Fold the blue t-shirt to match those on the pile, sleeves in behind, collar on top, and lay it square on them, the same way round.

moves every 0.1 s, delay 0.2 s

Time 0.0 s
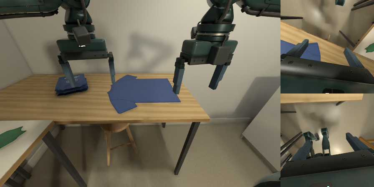C532 R538540317500600499598500521110e604499283 L461539328500600500402500478110e410496275 E487532

hold
E506510
E519534
E535563
E546581
E544578
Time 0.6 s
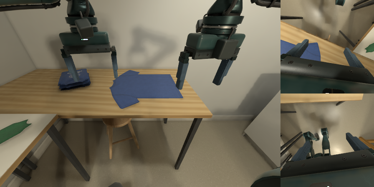C536 R542538316500600499599500517110e606497280 L465537330500600500402500482110e412495279 E490536

E531554
hold
hold
hold
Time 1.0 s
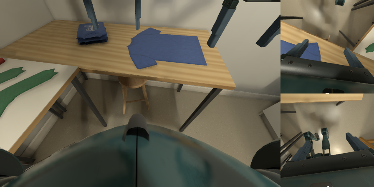C553 R556532311500600499600500500110e613491264 L482532337500600500400500499110e421489296 E499553

hold
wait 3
B506499498
B517498494
B530497489
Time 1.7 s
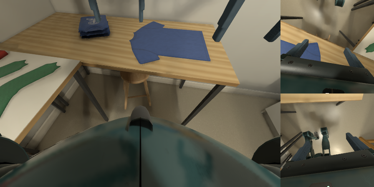C554 R557532310500600499600500499110e614491263 L484531338500600500400500500110e422489297 E500554

B541495486
B550494482
B557493480
B563492477
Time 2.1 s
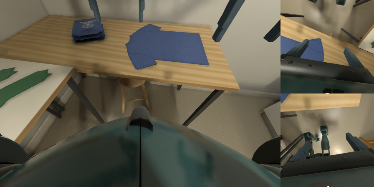C554 R557532310500600499600500499110e614491263 L484531338500600501400500500110e422489297 E500554

B567491476
B569491476
B566491477
B562492478
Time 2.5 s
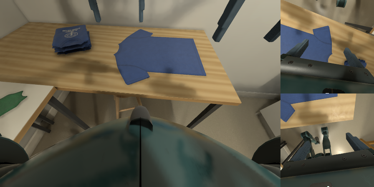C554 R557532310500600499600500499110e614491263 L484531338500600500400500500110e422489297 E500554

B556493479
B548494482
B539495486
B528496490
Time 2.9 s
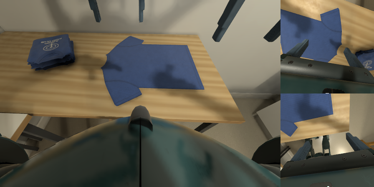C555 R557532310500600499600500499110e614491263 L484531338500600500400500500110e422489297 E500554

B516498494
hold
hold
hold
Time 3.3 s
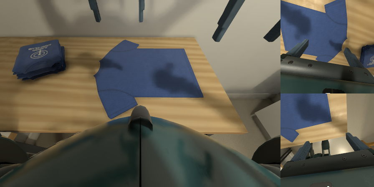C555 R557532310500600499600500499110e613491263 L484531338500600500400500500110e422489297 E500554

hold
hold
hold
R500502509502507500497 L499502507501493500497
R501504518503514500494 L498505515503487500494
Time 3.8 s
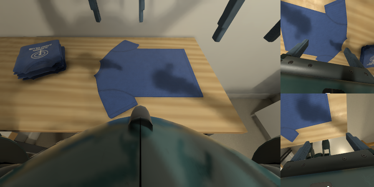C554 R557532310500600499600500499110e614491263 L484531338500600500400500500110e422489297 E500554

R501506522503518501500 L497506520504484500500
R501506521503519501497 L497506520504483499497
R501506521503519501500 L497506519504482499500
R501506521502518501500 L497507518505482498500
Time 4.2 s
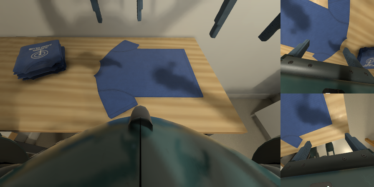C554 R557533316500600502599500483104e612491265 L483533343500600504401500486104e423489298 E500554

R501507521503518501500 L497507518505483498500
R501507520503518501495 L496507518504483498495
R501507520503518501500 L496507518504483498500
R501507519502517502497 L497508517504484498497e503499500
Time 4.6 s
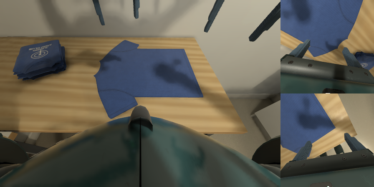C554 R558536325500600506590502458101e610490268 L482535350501600510408504461101e424490299 E500554

R501507519503517502500 L497508516504484497500
R501508519503518502497 L497507516504483497497
R501508519503518502500 L496508516504483497500
R500509518503518502497 L497509515505483497497
